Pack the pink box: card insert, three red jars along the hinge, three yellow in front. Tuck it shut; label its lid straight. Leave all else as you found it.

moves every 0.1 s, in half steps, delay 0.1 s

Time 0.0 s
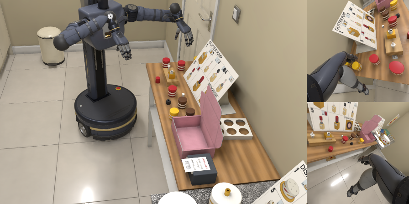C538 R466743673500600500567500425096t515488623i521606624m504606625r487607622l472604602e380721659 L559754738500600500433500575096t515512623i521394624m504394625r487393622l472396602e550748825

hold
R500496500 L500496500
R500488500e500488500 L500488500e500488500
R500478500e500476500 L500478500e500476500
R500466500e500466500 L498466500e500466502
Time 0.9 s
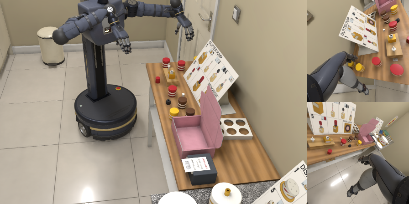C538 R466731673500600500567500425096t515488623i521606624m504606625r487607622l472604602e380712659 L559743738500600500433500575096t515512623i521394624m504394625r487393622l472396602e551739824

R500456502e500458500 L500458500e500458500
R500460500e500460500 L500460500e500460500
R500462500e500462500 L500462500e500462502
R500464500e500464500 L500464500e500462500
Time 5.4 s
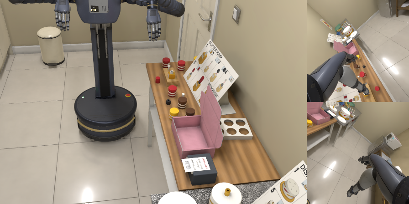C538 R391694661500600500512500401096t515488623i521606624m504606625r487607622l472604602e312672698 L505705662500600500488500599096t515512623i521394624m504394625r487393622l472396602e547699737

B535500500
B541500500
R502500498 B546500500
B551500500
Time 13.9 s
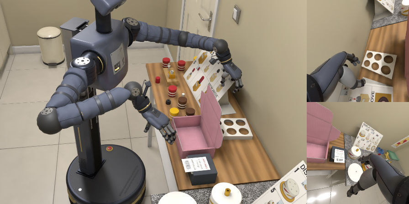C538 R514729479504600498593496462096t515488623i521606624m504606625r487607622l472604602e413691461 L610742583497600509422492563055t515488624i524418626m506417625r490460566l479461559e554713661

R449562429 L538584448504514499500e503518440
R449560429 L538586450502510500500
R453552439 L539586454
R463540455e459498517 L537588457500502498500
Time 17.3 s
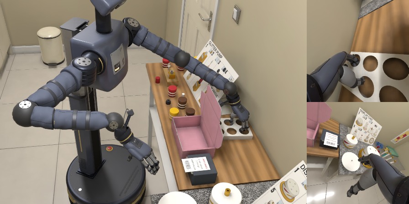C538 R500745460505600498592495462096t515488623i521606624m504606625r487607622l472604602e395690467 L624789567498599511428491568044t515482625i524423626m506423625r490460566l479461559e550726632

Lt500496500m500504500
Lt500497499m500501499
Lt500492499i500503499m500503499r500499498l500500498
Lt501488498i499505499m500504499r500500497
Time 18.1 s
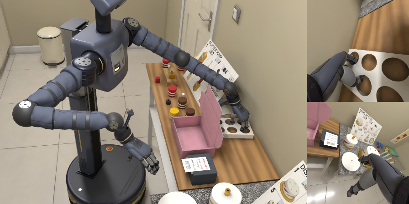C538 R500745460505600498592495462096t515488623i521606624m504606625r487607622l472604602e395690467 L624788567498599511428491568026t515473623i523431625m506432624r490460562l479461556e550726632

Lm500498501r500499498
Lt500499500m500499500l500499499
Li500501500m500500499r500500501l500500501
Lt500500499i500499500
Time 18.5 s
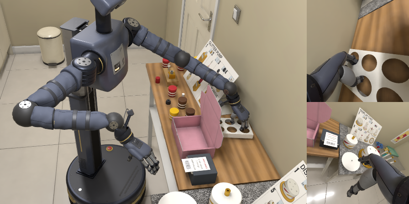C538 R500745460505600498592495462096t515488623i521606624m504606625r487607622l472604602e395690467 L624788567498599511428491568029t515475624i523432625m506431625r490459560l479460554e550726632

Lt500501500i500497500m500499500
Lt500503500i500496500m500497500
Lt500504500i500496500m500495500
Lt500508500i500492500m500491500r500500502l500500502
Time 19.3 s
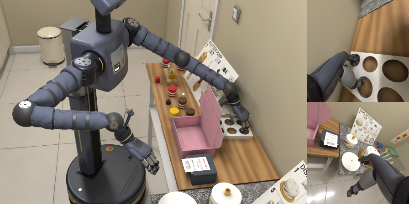C538 R500745460505600498592495462096t515488623i521606624m504606625r487607622l472604602e395690467 L624788567498599511428491568048t515484624i523421625m506421625r490460563l478461557e550726632

L500498500494504493500r500500502
L502498498491508488500
L502498498492506490500l501500501
L500498498497504495500
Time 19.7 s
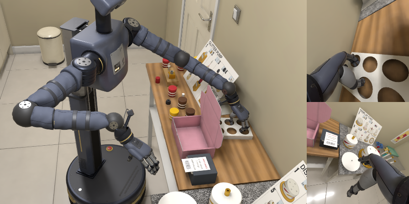C538 R500745460505600498592495462096t515488623i521606624m504606625r487607622l472604602e395690467 L624788566504600508429497571050t515485624i523421625m506421626r490460565l478461559e550727635

hold
hold
hold
hold
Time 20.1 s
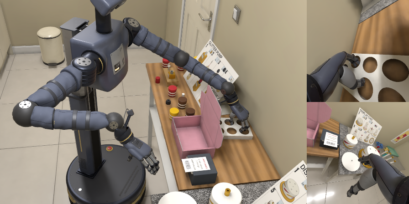C538 R500745460505600498592495462096t515488623i521606624m504606625r487607622l472604602e395690467 L624788566506600506430500572050t515486624i523421625m506421626r490460566l479461560e550728636

L501500506500498500500
L500498508t500496500i500504500m500505500
L499500506t500495500i500505500
Li500505500m500505500
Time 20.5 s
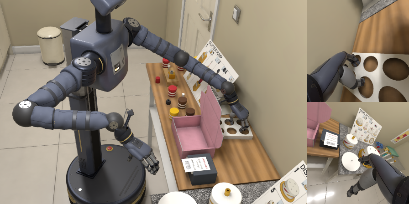C538 R500745460505600498592495462096t515488623i521606624m504606625r487607622l472604602e395690467 L625788567506600507430500571044t515483624i523424625m506424626r490460566l479461560e550728638

L500500500t500496500i500505500m500505500
Lt500500501i500501500m500501499
Lt500495500i500502500m500502499r500500499l500500499
Lt501490498i500503499m500503498r500500497l500500497
Lt501488498i500504499m500505499
Lr500500497l501500497
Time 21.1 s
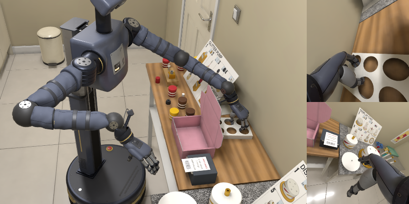C538 R500745460505600498592495462096t515488623i521606624m504606625r487607622l472604602e395690467 L625788567506600507430500571039t515481624i523427625m506426625r490460565l479461558e550728638

Lt500489498i500507499m500507499r500500497
Ll501499498
Lr500500497l500500498
Lt500490499i499504500m500505499l500500498
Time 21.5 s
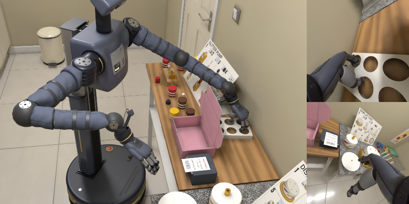C538 R500745460505600498592495462096t515488623i521606624m504606625r487607622l472604602e395690467 L625788567506600506430500571038t515480624i524428625m507427625r491460561l480460555e550728638

L500496500t501492499r499500497l500500498
L500480500r499499498l500499498
L500462500e509480514
L500442502m499504499r500498499l500499499
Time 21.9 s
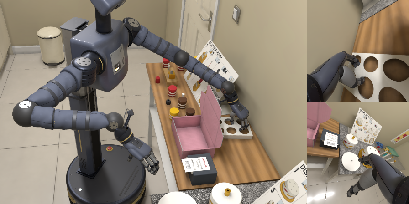C538 R500745460505600498592495462096t515488623i521606624m504606625r487607622l472604602e395690467 L625786567506600506430500571039t515481624i523427626m507427625r490460558l479460553e550728638

L500428502500498500500
L502410500498494500500
L504398501500492500500
L504390501500490500500
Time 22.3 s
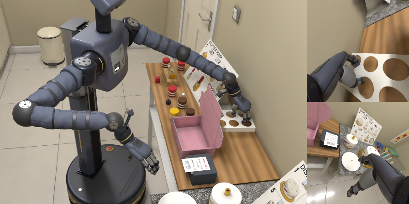C538 R500745460505600498592495462096t515488623i521606624m504606625r487607622l472604602e395690467 L625769567506600506428500569039t515481624i523427626m506427625r490458557l478459552e553720642

L504390501500488500500
L504390501500486502500
L504392499500484502500
L502392498500484500500e513440487
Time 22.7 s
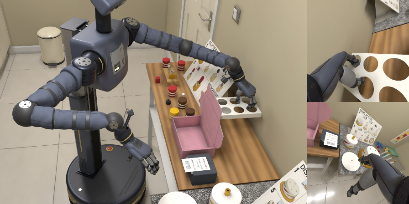C538 R500745460505600498592495462096t515488623i521606624m504606625r487607622l472604602e395690467 L626748567506600506423500563039t515481624i523427626m506427625r490458557l478459552e556713642

L498390498500482500500
L491390498502480500500
L480394494502480500500
L465400489500478500500
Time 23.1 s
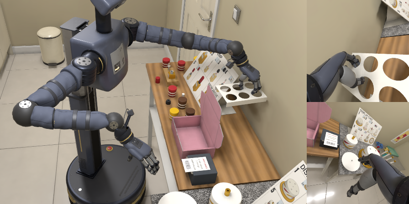C538 R500745460505600498592495462096t515488623i521606624m504606625r487607622l472604602e396689467 L625725567505600507415500552039t515481624i523427626m506427625r490458557l478459552e558700639

L450408487500474500500
L431422485500470502500t499491498i500504499r500499499
L416440482500468502500t499490498i500505499m500505499l500499499e498466480
L403458481500468500500t500489498
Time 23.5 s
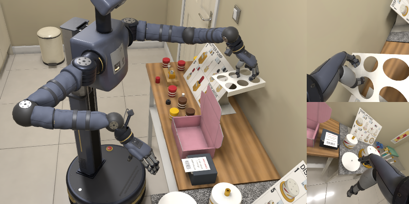C538 R500745460505600498592495462096t515488623i521606624m504606625r487607622l472604602e396689467 L613704564503600508405500532039t515481624i523428626m506427625r490458556l478459552e558690634

L397472478502470500500t501488498i500505499m500506499
L395486479502470502500e494472475
L394494477500468502500e493452477
L392502477500468502500e489438480
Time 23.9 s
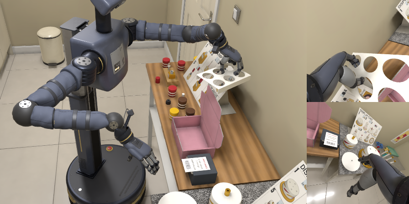C538 R500745460505600498592495462096t515488623i521606624m504606625r487607622l472604602e396689467 L594698560502600508401501513038t514480624i523428626m506427626r490457556l478458551e557686631

L390508478500468502500e483420477
L393516479501466504500e475412471
L399524480501464504500e469418462
L407536480500464502500e465434455
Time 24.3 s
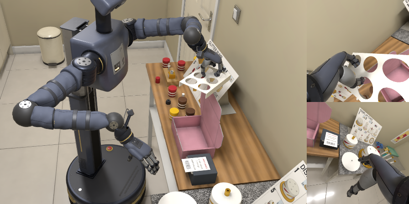C538 R500745460505600498592495462096t515488623i521606624m504606625r487607622l472604602e396690467 L571700555500600508401501488038t515481624i524428626m506427626r490457556l478458551e554671626

L418546484500462502500e466456450
L433558486501462504500e470474449
L448568487500462502500e473484451
L465580489500462502500e475492454
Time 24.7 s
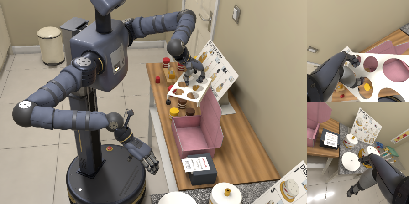C538 R500745460505600498592495462096t515488623i521606624m504606625r487607622l472604602e395690467 L553709551497600508408501462038t515481624i524428625m506427626r490457556l478458551e547661616

L480592492500464502500e493532461
L495600495500466502500e511576467
L507608496500468502500e517596474
L518608498500472500500t502492499i500503499m500504499e514598482
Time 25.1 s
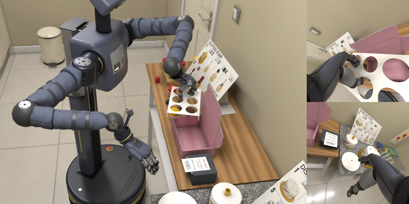C538 R500745460505600498592495462096t515488623i521606624m504606625r487607622l472604602e395690467 L548728549495600507421500439038t515481624i524428625m506427626r490457556l478458551e546667607

L523606501500474500500t502491499e509594486
L525604503498478500500e506594492
L527598502498482498500e502588498
L528580504500488498500t501489498i499505499m499505498e498568500
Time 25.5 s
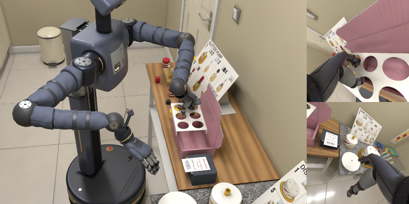C538 R500745460505600498592495462096t515488623i521606624m504606625r487607622l472604602e395690467 L553751549493600506435500424039t516481624i524427625m507427626r490457556l478458551e548688604

Re498504502 L521558503500492500500t501488498i499506499m499506498e496548499
L513532501e498534502
L504510501500498498500t500490498i500505499m500504499e500520500
Lt500492499i500503500e500508502
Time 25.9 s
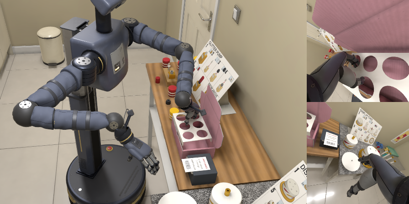C538 R500745460505600498592495462096t515488623i521606624m504606625r487607622l472604602e395690467 L557764549492600505440500420038t516480624i523428625m506427625r490457556l478458551e547700604

hold
L500500500
Li500504499
L502502500
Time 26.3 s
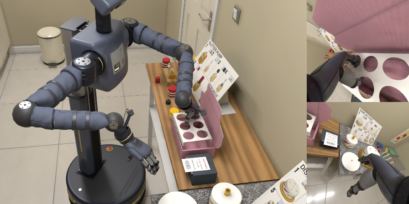C538 R500745460505600498592495462096t515488623i521606624m504606625r487607622l472604602e395690467 L557764549493600505440500420039t516481624i523427626m506427625r490457556l478458551e547701604

L511510502501502504500
L521520503502504508500
L522528505500502508500
L515534505499502506500
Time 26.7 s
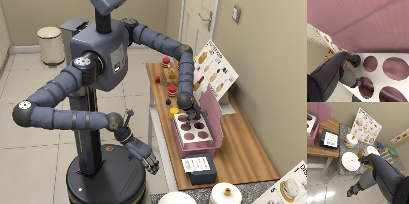C538 R500745460505600498592495462096t515488623i521606624m504606625r487607622l472604602e395690467 L559766549491599506439499421039t516481624i523428625m506427625r490457556l478458551e547702604

L509542502t499491499
L502550500e489542496
L498556500
L500554500
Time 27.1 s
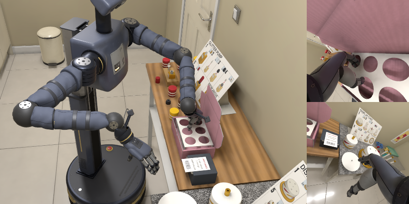C538 R500745460505600498592495462096t515488623i521606624m504606625r487607622l472604602e395690467 L562775550488599506439497421039t515481625i523428625m506427625r490457556l478458551e546708604

L502542500
L500530500e491526496
L498522500e492526500
L498520500e492524502
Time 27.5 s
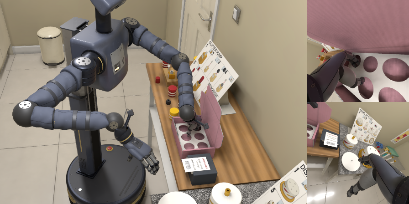C538 R500745460505600498592495462096t515488623i521606624m504606625r487607622l472604602e395690467 L562785550488599506439497421039t515481625i523428625m506427625r490457556l478458551e544714603

hold
L500504502
hold
hold
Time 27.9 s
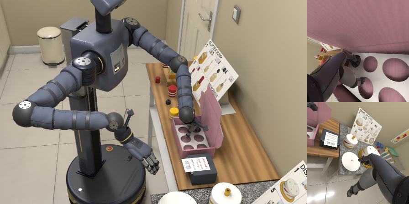C538 R500745460505600498592495462096t515488623i521606624m504606625r487607622l472604602e395690467 L562787550488599506439497421039t515481625i523428625m506427625r490457556l478458551e543717603

L500500500500496500500
L500500500500494500500
Lt501490498
hold
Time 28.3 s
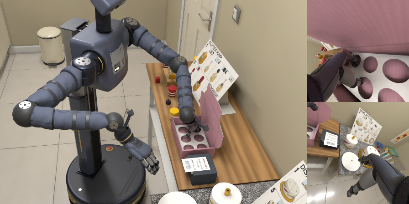C538 R500745460505600498592495462096t515488623i521606624m504606625r487607622l472604602e395690467 L562787550488599506441497420039t514481625i524428625m506427625r490457556l478458551e542717603

hold
Lt501495500i500502500m500502500
Lt500500501i500501500m500501500
Lt500502500i500499500m500499500
Lt500503500i500497500m500497500
Lt500503500i500496500m500496500
Lt500506500i500493500m500493500r500501502l500501501
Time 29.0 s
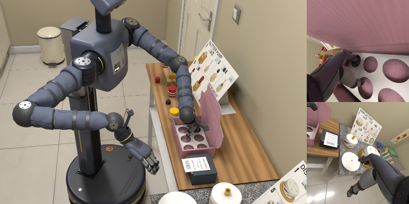C538 R500745460505600498592495462096t515488623i521606624m504606625r487607622l472604602e395690467 L561787550488599506441497420044t514483625i524425625m506424626r490457556l478458551e542717603

Lt500504500r500503503l501503503
Lr500502506l500501504
Lt501500500r500501504l500501503
Li500499500r500500503l500499504
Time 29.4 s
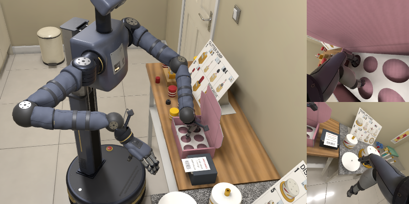C538 R500745460505600498592495462096t515488623i521606624m504606625r487607622l472604602e395690467 L561787550488599506441497420054t514488625i524420625m506418626r490460561l478460554e542717603

R505500515500496500500 L500488500t501506499i500493500m500494499r500500502l501501504
R515502538500490500500 L498466502r500500502l501501504
R527504566500482500500 L495452507500510500500t500505500m500496500r500500502
R536506588500472502500 L489450517498524498500r500500502e532464532
